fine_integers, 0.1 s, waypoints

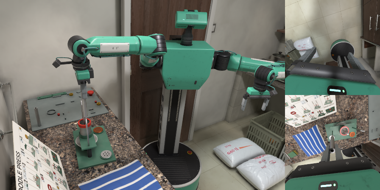R 612 -569 364, 0 0 -100, -96 -29 0, 17. L 448 318 188, 0 0 -100, 0 -100 0, 110. Base. Camera 1448 -392 814, -88 7 -47, 7 100 3
61192,-56907,36393,-25267,18653,18,1680,44810,31774,18797,31410,23,-41,11000,0,0,0

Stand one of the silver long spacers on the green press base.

61192,-56907,35993,-25269,18653,16,0,44829,31758,18790,31414,22,-25,11000,2,-1,-1
